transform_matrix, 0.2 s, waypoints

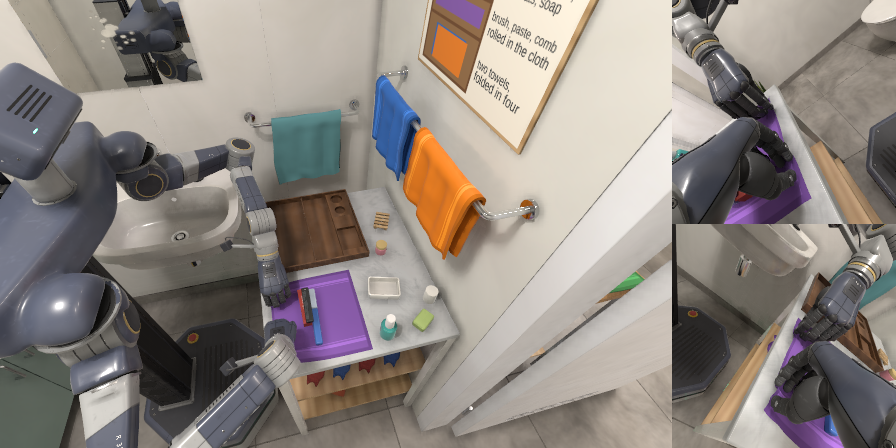R 348 -184 15, 0 0 -100, 0 100 0, 11, tips 15 32 125, 21 59 125, 4 58 125, -12 61 121, -28 61 110. L 347 -33 15, 0 0 -100, -1 100 0, 10, tips 15 -35 124, 21 -60 125, 4 -59 125, -13 -56 122, -28 -57 110. Base. Camera 429 -530 850, 15 66 -74, 97 -23 -1
right matrix: -1.000 -0.001 -0.001 0.348 -0.001 1.000 -0.004 -0.184 0.001 -0.004 -1.000 0.015; gripper: 0.011; thumb: 0.015 0.032 0.125; index: 0.021 0.059 0.125; middle: 0.004 0.058 0.125; ring: -0.012 0.061 0.121; little: -0.028 0.061 0.110
left matrix: -1.000 -0.011 0.005 0.347 -0.011 1.000 -0.004 -0.033 -0.005 -0.005 -1.000 0.015; gripper: 0.010; thumb: 0.015 -0.035 0.124; index: 0.021 -0.060 0.125; middle: 0.004 -0.059 0.125; ring: -0.013 -0.056 0.122; little: -0.028 -0.057 0.110
base: 0.000 0.000 0.000

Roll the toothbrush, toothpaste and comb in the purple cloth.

right matrix: -1.000 -0.002 -0.003 0.348 -0.002 1.000 0.001 -0.183 0.003 0.001 -1.000 0.013; gripper: 0.001; thumb: 0.015 0.039 0.124; index: 0.021 0.054 0.125; middle: 0.004 0.053 0.125; ring: -0.012 0.057 0.121; little: -0.028 0.055 0.110
left matrix: -1.000 -0.011 0.005 0.348 -0.011 1.000 -0.004 -0.034 -0.005 -0.004 -1.000 0.014; gripper: 0.002; thumb: 0.015 -0.040 0.124; index: 0.021 -0.056 0.125; middle: 0.004 -0.054 0.125; ring: -0.013 -0.051 0.122; little: -0.028 -0.051 0.110
